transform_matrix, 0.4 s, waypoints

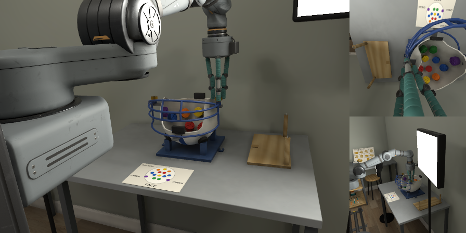R 691 -133 232, 0 0 -100, -71 71 0, 25. Base. Camera -197 -344 437, 88 38 -29, 38 -92 -7
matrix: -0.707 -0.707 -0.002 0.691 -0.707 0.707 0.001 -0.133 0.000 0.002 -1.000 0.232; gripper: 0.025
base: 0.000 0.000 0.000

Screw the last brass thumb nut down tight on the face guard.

matrix: -0.999 0.051 0.000 0.690 0.051 0.999 0.002 -0.133 0.000 0.002 -1.000 0.232; gripper: 0.020
